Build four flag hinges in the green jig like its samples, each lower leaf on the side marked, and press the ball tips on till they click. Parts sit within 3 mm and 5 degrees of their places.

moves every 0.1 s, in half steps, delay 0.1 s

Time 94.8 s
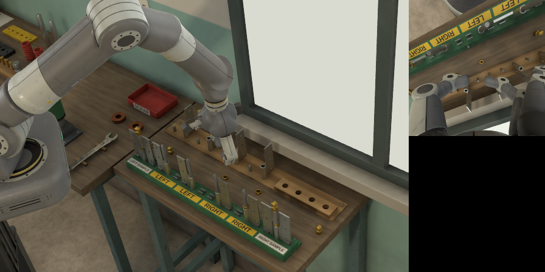C541 R471813584497600506458493591028t500473658i530621660m500524661r470624657e439669527

R493548521501444498500
R493548514500450500500
R496550511500458500500
R498552506501472498500
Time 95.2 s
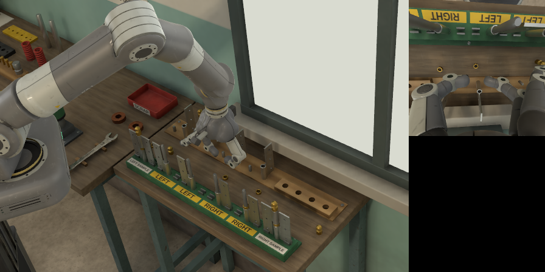C541 R470824589495600504425493565028t500473658i530621660m500524661r470624657e445679531

R499548504501484498500
R497536501500492500500
R500522500
hold
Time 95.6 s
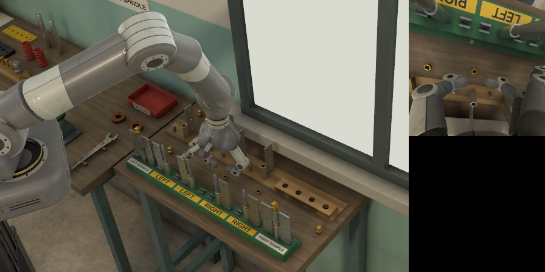C541 R469835590494600503415494553028t500473658i530621660m500524661r470624657e448687534

hold
R498500499
hold
R500500500
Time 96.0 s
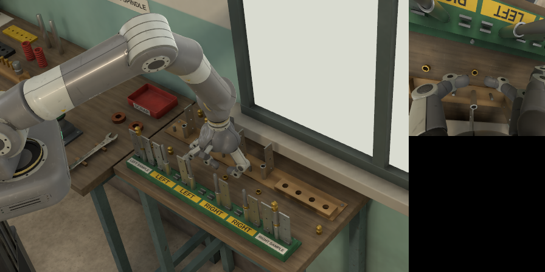C541 R469836590494600503415494553028t500473658i530621660m500524661r470624657e449688534

hold
hold
R500512500e506512494
R500524500e510522497
R501528498503500499500e507520505
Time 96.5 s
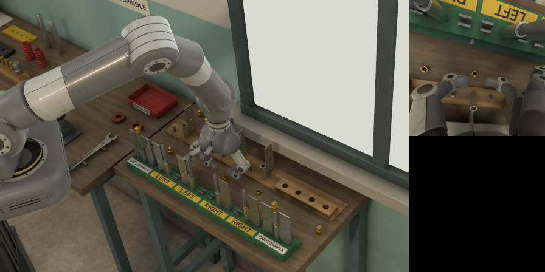C541 R469838590494600503415494553028t500473658i530621660m500524661r470624657e449689534

R500526500t500504500i500503497m500495500
R500518500t500505500m500494500
R500512500t500505500
R500508500t500504500m500494500
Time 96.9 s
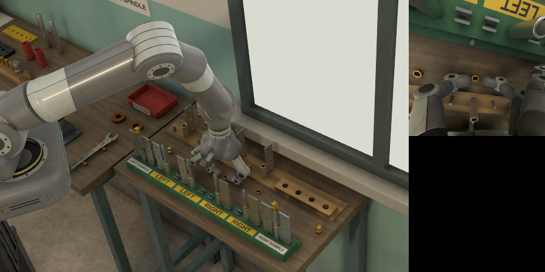C541 R469843590495600504415494553020t500476658i530621661m500520661r470624657e451693535

R500504500t500503500m500494500
Rt500503500m500494500
Rt500504500m500494500
Rt500500499m500498498
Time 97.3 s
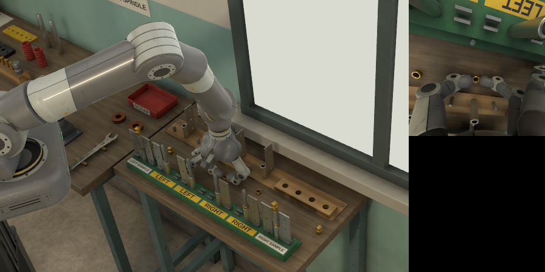C541 R469843590495600504415494553011t500480658i530620661m500514661r470624657e451693535

Rt500501498i500502498m500495496r500496503
R500498500i500499500r500494505
R500478500500502500500t500504499i500499501m500495498r500492506
R500456500500506500500r500493505
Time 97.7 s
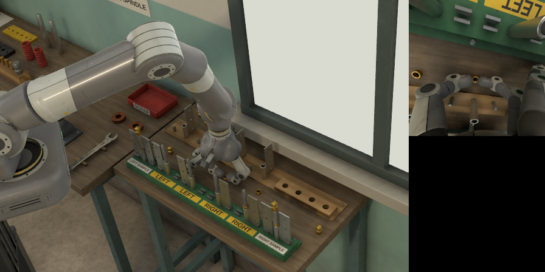C541 R469843590495600504415494553009t500480657i530617664m500512659r470620661e451693535

R498432499500520500500t500504499i500501499r500493505
R497418497500536500500t500504498i500499501m500494498r500494504
R495414496500548500500t500505497i500497502m500493497r500494504
R491416495499556502500i500495503m500492497r500494504
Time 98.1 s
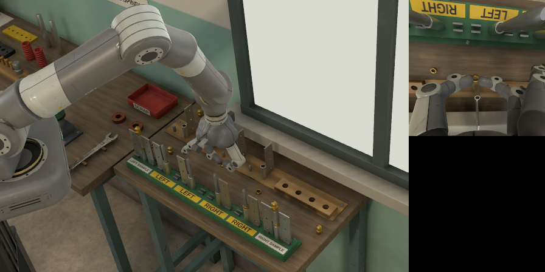C541 R469827590497600505428494569008t500481658i530617664m500512660r470612667e446681533

R488416492499560502500t500506497i500495503m500491496r500494504
R483418488499558502500i500492505m500490495r500493504
R475422485499558502500t500507496i500492505m500489494r500492504
R469426481500558500500t500508496i500492505r500492504
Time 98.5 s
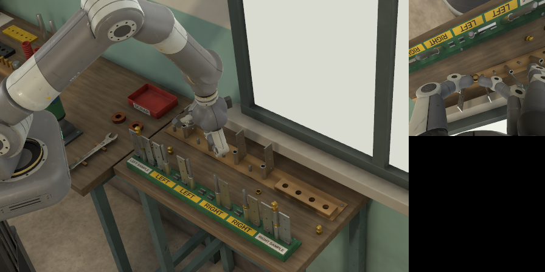C541 R466808588499600506466494594008t500481658i530609669m500512660r470604671e436664530

R456438474500558500500i500492505r500494503
R448456467499556502500i500492504r500495503e438444489
R447484465499550502500
R450510466499544502500
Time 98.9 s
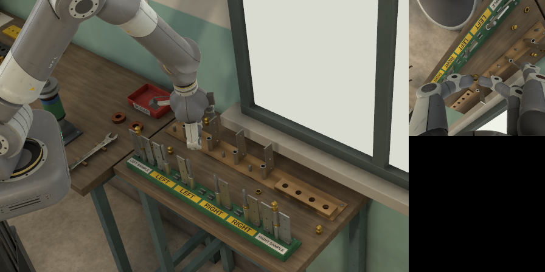C541 R455796582502600506510493599008t500481658i530599674m500512661r470597675e421649529

R464532477499528502500i500496501
R477544488499514502500
R489538494500506500500
R499524497
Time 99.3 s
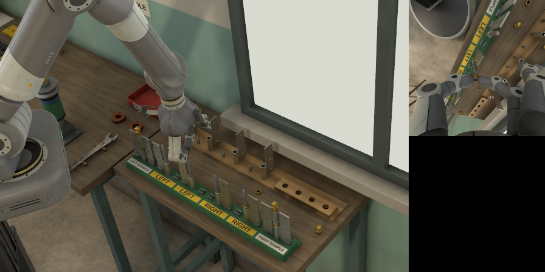C541 R448804577502600506529494596008t500481658i530594676m500512661r470595676e418648533

R500510500
hold
R500500500
hold
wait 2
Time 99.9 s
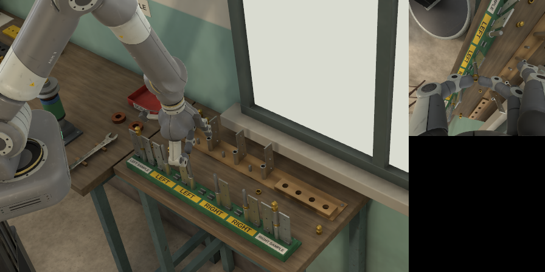C541 R448806577503600506529494596008t500481658i530594676m500512661r470595676e420649535

R499502502499500502500
R501506504497500503500
R501508503
R499508502
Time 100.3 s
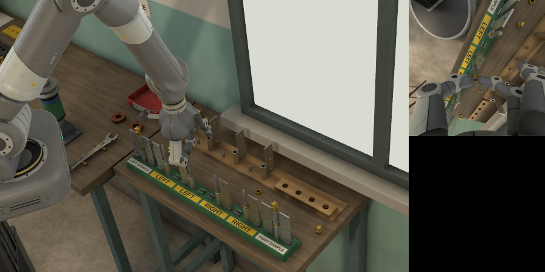C541 R448807577501600504529495596008t500481658i530594676m500512661r470595676e421650536

R498508499
R501510498
R500510500
R500510500498500499500
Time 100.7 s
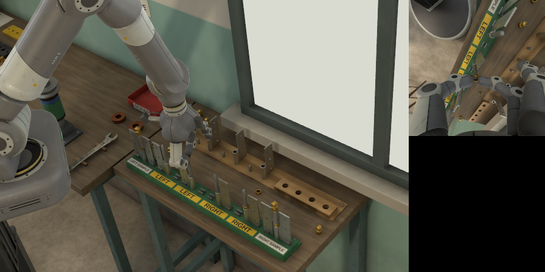C541 R448809577501600504529495596008t500481658i530594676m500512661r470595676e422651537

R500506500
hold
hold
hold
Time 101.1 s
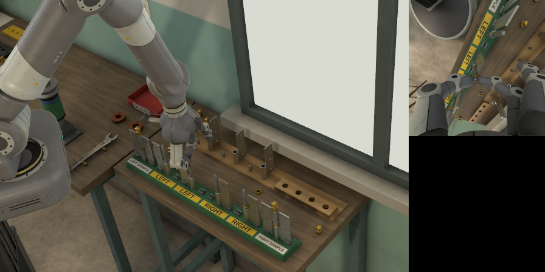C541 R448810577502600504529496596008t500481658i530594676m500512661r470595676e423652538

hold
R500518500
R500536500
R500546500
R500544500
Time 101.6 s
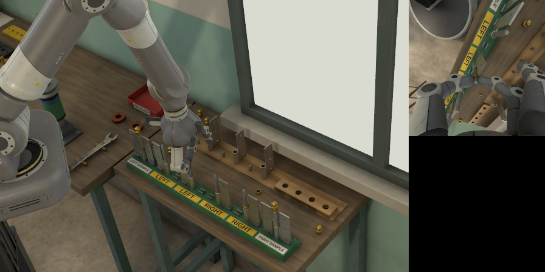C541 R448814577501600504529496596008t500481658i530594676m500512661r470595676e425655541

R498534499
R498524499
R500518500
R501514498t500506497m500491495r500499500
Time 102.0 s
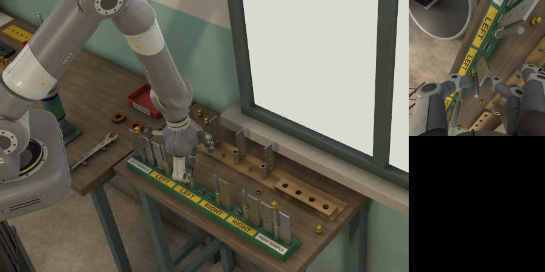C541 R448822577501600504529496596008t500481658i530594676m500512661r470595676e429660546

R502508501t500502499m500497499r500499500
R500504500t500499500m500501500r500501500
Rt500498500m500502500r500501500
Rt500496500m500504500
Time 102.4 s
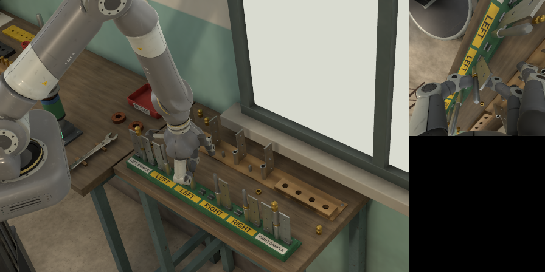C541 R448824577502600504529496596008t500481658i530594676m500512661r470595676e429661548

R500500500t500495500m500505500
Rt500492500i500513493m500511500r500514492
Rt500495500i500517491r500517491
Rt500498500i500522487m500506500r500516490
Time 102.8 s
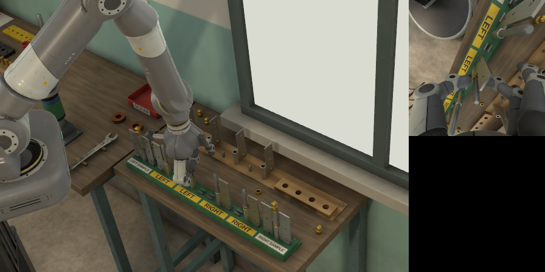C541 R448824577502600504529496596019t500476658i530597675m500518661r470598675e429661548

Rr500515489
R500496500i500510493m500500499
R500476500i500508494r500510492
R500454500i500506495
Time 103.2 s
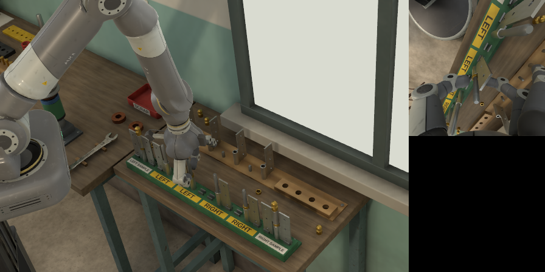C541 R448824577502600504529496596027t500474658i530618662m500524661r470619662e429661548

R502440501
R507434498500498500500
R531440496502484501500i500501499r500501499
R557452494501468503500
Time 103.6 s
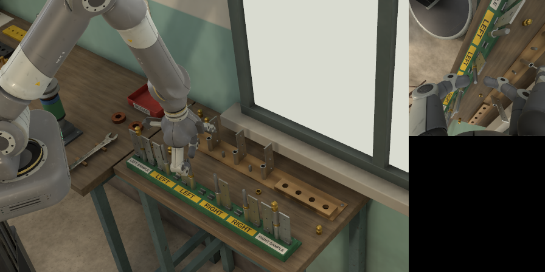C541 R449811577502600504528496596027t500474658i530624657m500524660r470624658e423653540

R577470493501454503500
R587486492502446501500
R590500491500442500500
R589514493500440500500
